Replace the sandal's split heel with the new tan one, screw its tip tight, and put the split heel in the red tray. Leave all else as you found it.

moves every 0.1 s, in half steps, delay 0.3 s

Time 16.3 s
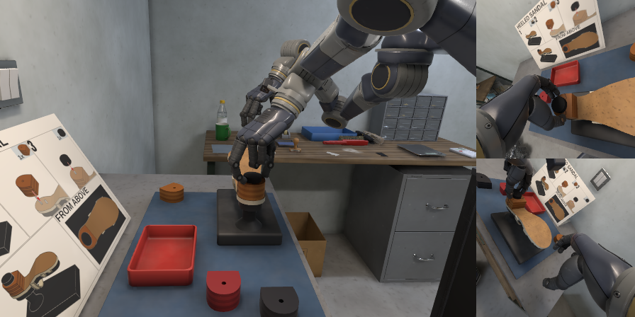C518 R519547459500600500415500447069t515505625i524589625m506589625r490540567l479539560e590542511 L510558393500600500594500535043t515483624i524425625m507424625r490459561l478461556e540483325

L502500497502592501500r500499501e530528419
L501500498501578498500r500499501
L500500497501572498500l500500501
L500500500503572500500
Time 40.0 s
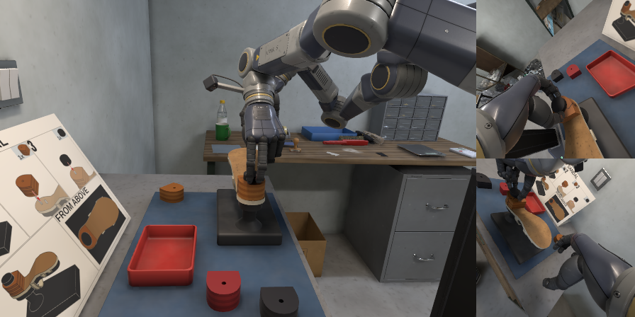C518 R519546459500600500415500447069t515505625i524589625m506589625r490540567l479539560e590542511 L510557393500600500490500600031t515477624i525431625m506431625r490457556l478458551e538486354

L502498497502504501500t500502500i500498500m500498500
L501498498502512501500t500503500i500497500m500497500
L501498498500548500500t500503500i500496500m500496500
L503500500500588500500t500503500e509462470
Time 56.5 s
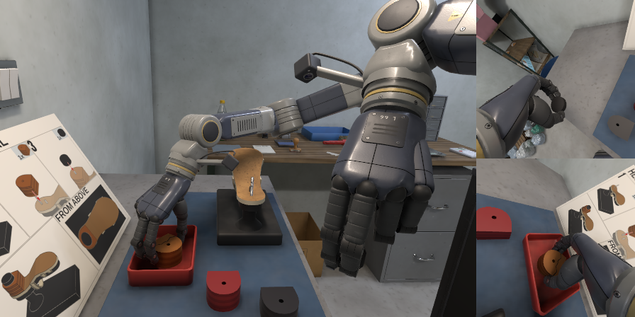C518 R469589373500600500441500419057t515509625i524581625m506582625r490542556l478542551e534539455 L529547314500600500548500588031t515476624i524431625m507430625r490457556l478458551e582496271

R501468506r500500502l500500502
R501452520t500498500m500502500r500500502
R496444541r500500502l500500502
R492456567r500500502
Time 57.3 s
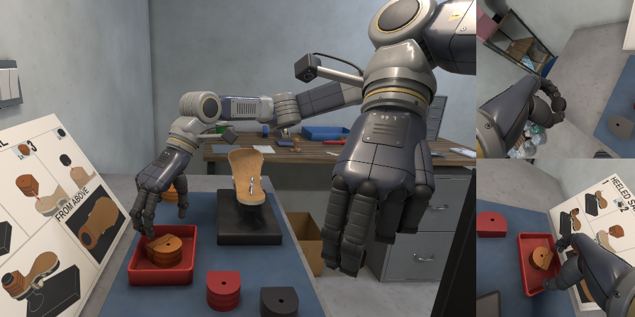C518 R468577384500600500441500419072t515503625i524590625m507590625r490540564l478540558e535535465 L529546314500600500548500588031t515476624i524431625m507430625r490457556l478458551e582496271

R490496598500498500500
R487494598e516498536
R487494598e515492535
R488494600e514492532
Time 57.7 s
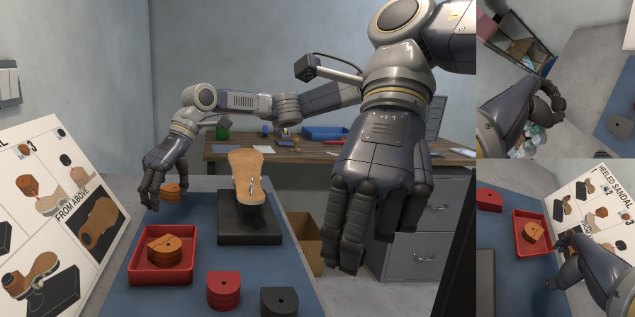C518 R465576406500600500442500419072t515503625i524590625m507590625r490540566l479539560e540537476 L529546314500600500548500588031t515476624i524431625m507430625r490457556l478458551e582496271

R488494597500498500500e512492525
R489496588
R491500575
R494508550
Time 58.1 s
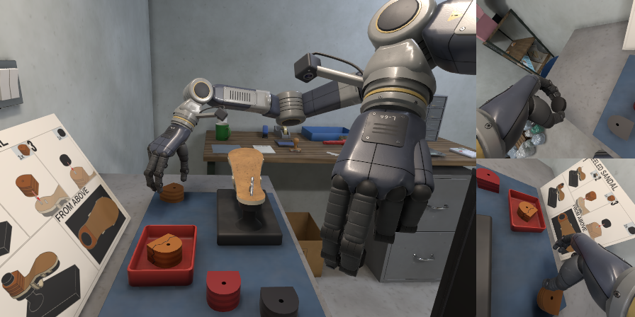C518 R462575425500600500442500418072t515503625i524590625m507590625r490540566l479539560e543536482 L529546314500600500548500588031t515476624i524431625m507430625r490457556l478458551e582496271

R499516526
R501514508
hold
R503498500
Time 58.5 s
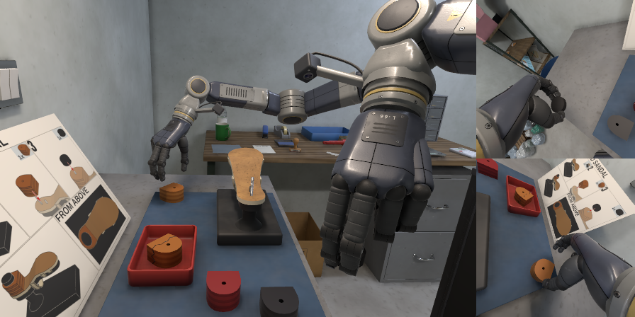C518 R459577442500600500443500418072t515503625i524590625m507590625r490540566l479539560e546536485 L529546314500600500548500588031t515476624i524431625m507430625r490457556l478458551e582496271

hold
hold
hold
R502512501t500502500i499498500m500499500
R502528501t500508500i499495500m500496500r500500499l500500498
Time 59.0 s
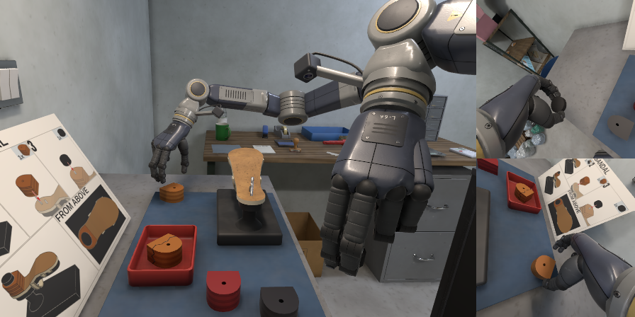C518 R459578442500600500443500418072t515503625i524590625m507590625r490540566l479539560e546536485 L529546314500600500548500588031t515476624i524431625m507430625r490457556l478458551e582496271

R503540500t500503500i500498500m500498500r499500500l500500499
R502546501t500508500i500495500m500495500r500500498l500501498
R502540501t500505500i500493500m500493500r500500501l500500501
R503526500t500511500i500488500m500488500
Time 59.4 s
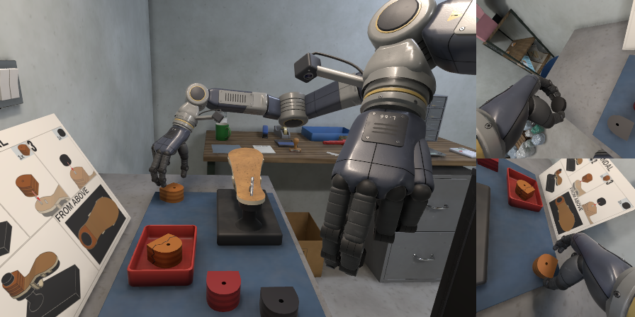C518 R459583442500600500443500418064t515508625i523586625m507588625r490540565l479539559e546539484 L529546314500600500548500588031t515476624i524431625m507430625r490457556l478458551e582496271

R503512500t500501500i500499500m500499500
R503502500500498500500t500508499i500497500m500498499r500500499l500500499
Rt501517497i499494499m500494498r500500497l501500497
R502498501500500500500t501521496i499490499m499490498 Lt502490498m499504499
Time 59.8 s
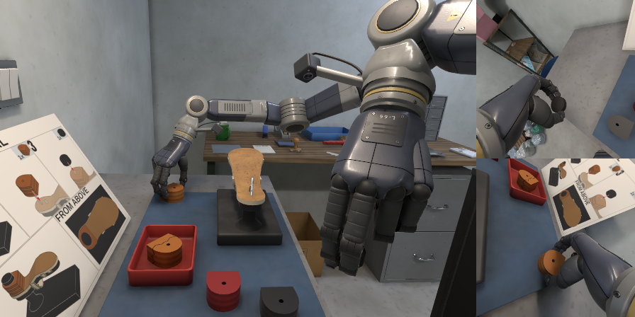C518 R459590442500600500443500418052t515513625i524580626m507581626r490540566l479539560e547541483 L529546314500600500548500588031t515476624i524431625m507430625r490457556l478458551e582496271

Rr500500497l501501497
Rt502521496i499487498m500488498r500500497
R503498500r500500497l500500498
Rm500488498r500500497l500500498
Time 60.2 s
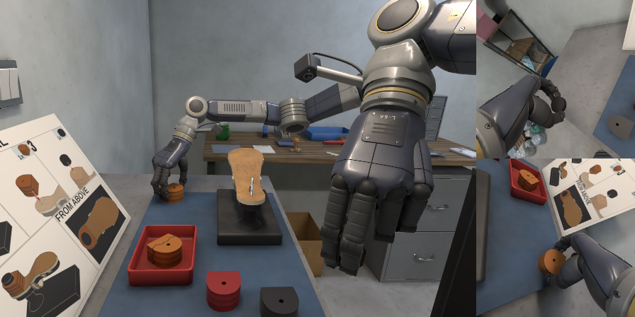C518 R459590442500600500444500417050t515516624i524580625m506581625r490540563l479539556e546541483 L529546314500600500548500588031t516477624i524431625m506431625r490457556l478458551e582496271

Rr500500497l500500498
hold
R502488501t501522496r500501498l500501498e495488504
R502476501
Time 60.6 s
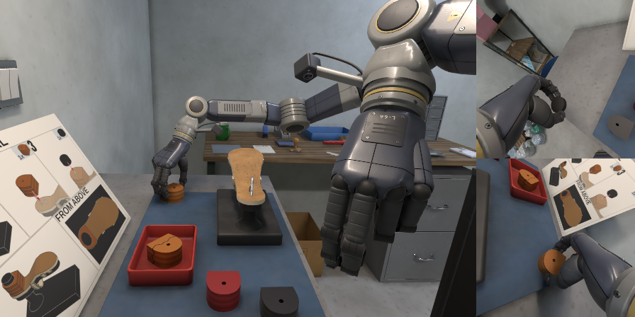C518 R459590442500600500444500417050t515515624i524579625m506580625r490540559l479540554e547541483 L529546314500600500548500588031t516477624i524431625m506431625r490457556l478458551e582496271

R503464500
R503456500r499501499l500501499
R502458501
R503466500
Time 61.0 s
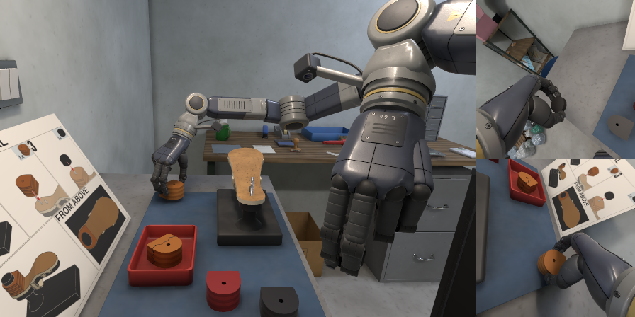C518 R459587442500600500444500417050t515515624i524579625m506580625r490541558l479541552e546540484 L529546314500600500548500588031t516477624i524431625m506431625r490457556l478458551e582496271

R503480500r500501499 Lt500490498
hold
hold
R508488496500504500500
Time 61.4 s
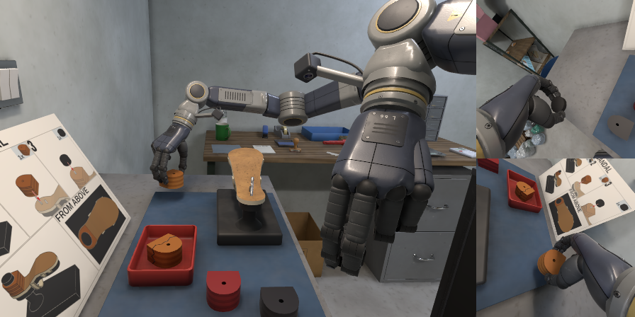C518 R459579442500600500444500417050t515515624i524579625m506580625r490542557l478541551e546537485 L529546314500600500548500588031t516477624i524431625m506431625r490457556l478458551e582496271

R516474487500508500500
R528456478500516500500
R537442468500522500500e516488526
R549436459500524500500e513482526
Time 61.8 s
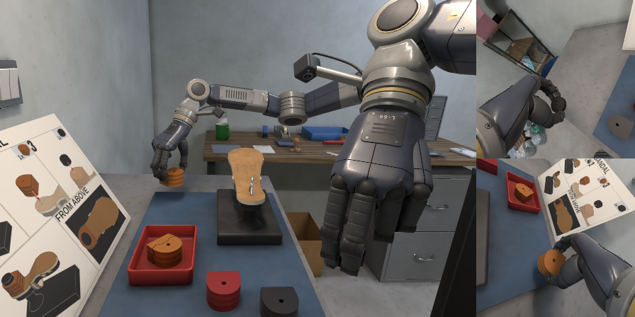C518 R460576441500600500441500419050t515515624i524579625m506580625r490542556l478541551e546536486 L529546314500600500548500588031t515476624i524431625m506431625r490457556l478458551e582496271

R556436452500524500500e509482521
R556446449500526500500
R556458449498530499500
R561466445498532499500
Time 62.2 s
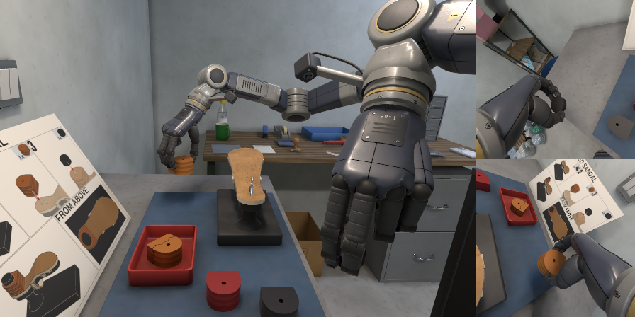C518 R470563432499600500428500431050t515515624i524579625m506580625r490542556l478541551e550534492 L529546314500600500548500588031t515476624i524431625m506431625r490457556l478458551e582496271

R567470440501532498500
R571472435501530498500
R571474435498530499500e471478475
R571476435498530499500e464474467
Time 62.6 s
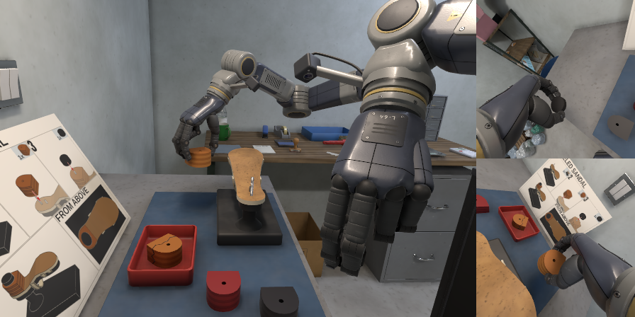C518 R483555420500600500414500449050t515515624i524579625m506580625r490542556l478541551e549531493 L529546314500600500548500588031t515476624i524431625m506431625r490457556l478458551e582496271

R572476436500530500500
R571476438500528500500 Lt499491498m501503499
R563478442500526497500
R547488457500522497500
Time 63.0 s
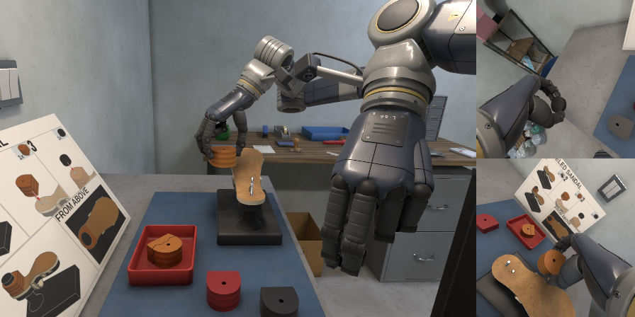C518 R497551408500600500405500467050t515515624i524579625m506580625r490542556l478541551e545528489 L529546314500600500548500588031t515476624i524431625m506431625r490457556l478458551e582496271

R531498473500518500500
R519510487500512500500
R512518494500508500500 Lt502491498m500504499
hold
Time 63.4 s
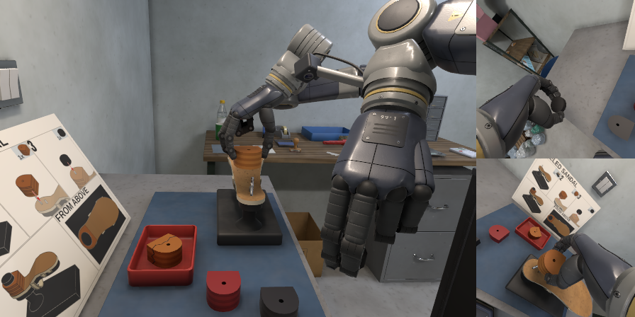C518 R509547396500600500401500487050t515515624i524579625m506580625r490542556l478541551e535523474 L529546314500600500548500588031t513476624i524431625m507430625r490457556l478458551e582496271

hold
R502500501
hold
hold
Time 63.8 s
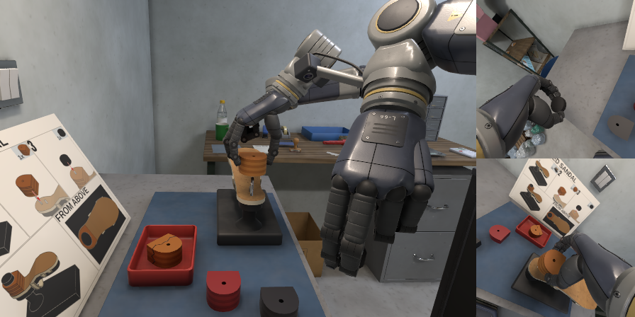C518 R510550395500600500400500491050t515515624i524579625m506580625r490542556l478541551e534524472 L529546314500600500548500588031t514476624i524431625m507430625r490457556l478458551e582496271

hold
R503504502e501496506
R503512502500502500500
R502512501
R502510501
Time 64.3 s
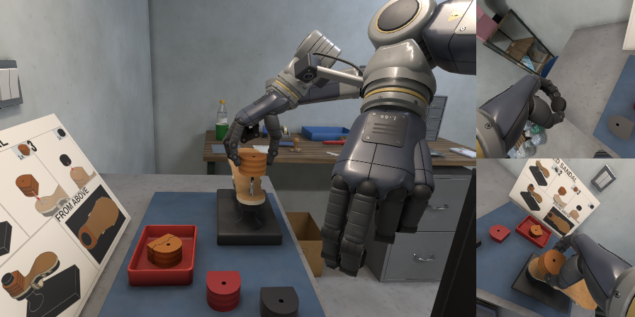C518 R510551395500600500400500490050t515515624i524579625m506580625r490542556l478541551e534524472 L529546314500600500548500588031t514476624i524431625m507430625r490457556l478458551e582496271

R502510501
R503508502
R503504502 Lt502491498
hold
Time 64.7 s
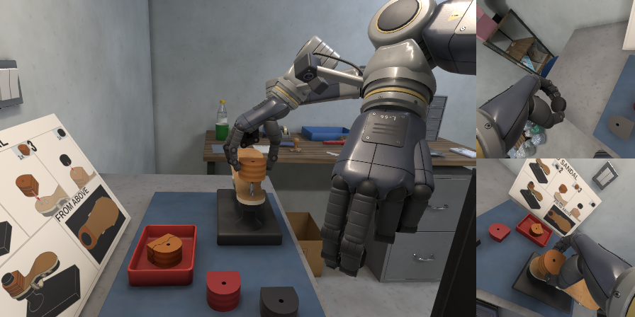C518 R510553395500600500400500491050t515515624i524579625m506580625r490542556l478541551e534525472 L529546314500600500548500588031t514476624i524431625m507430625r490457556l478458551e582496271

hold
R502498501
R502500501
R502510501
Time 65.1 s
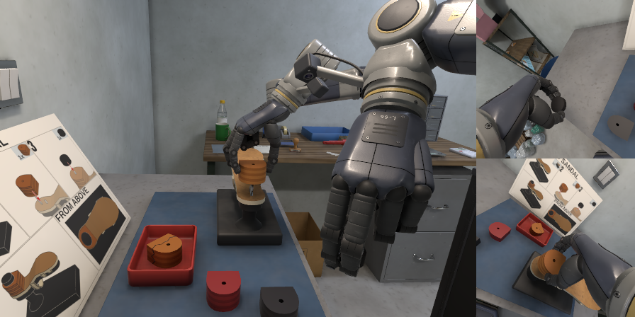C518 R510554395500600500400500491050t515515624i524579625m506580625r490542556l478541551e535526473 L529546314500600500548500588031t515476624i524431625m507430625r490457556l478458551e582496271

R503520502
R503524502
R503524502
R503520502
R502516501
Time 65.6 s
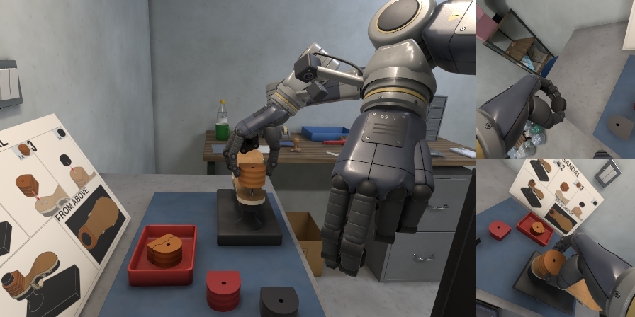C518 R510557395500600500400500491050t515515624i524579625m506580625r490542556l478541551e535527473 L529546314500600500548500588031t515476624i524431625m507430625r490457556l478458551e582496271

R502516501
R502514501
R502506501
hold
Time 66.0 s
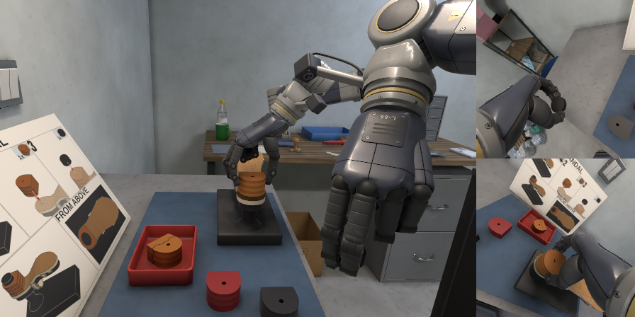C518 R510562395500600500400500491050t515515624i524579625m506580625r490542556l478541551e537531474 L529546314500600500548500588031t515476624i524431625m507430625r490457556l478458551e582496271

hold
Rt501517497i499491499m500492498
R502500501t500506500i500497500m500497500
Rt500499500i500501500m500501500
Rt500498500i500502500m500502500
R503500502t500498500i500504500m500504500
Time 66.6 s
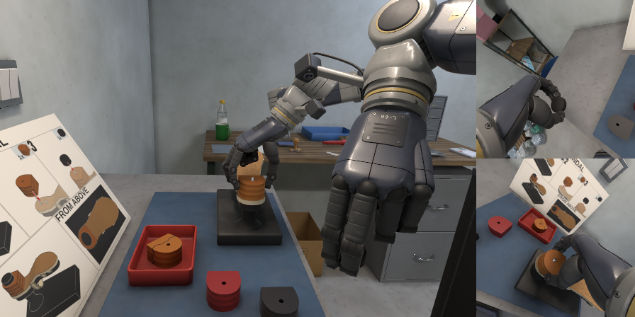C518 R510563395500600500400500491051t515514624i524579625m506580625r490542556l478541551e537531474 L529546314500600500548500588031t515476624i524431625m507430625r490457556l478458551e582496271

R503496502t500497500i500504500m500504500
R502484501t500493500i500506500m500505500r500500503l500500503e496486499
R502470501t500495500i500504500m500503500r500499504l500499503e493480500 L502498504
R503454507r500498507l501498506e493476500 L497500518500496500500
R505446513l500499503e494474505 L495502535500492500500
R506456536500492500500r500499505l500500503 L488502562500488500500
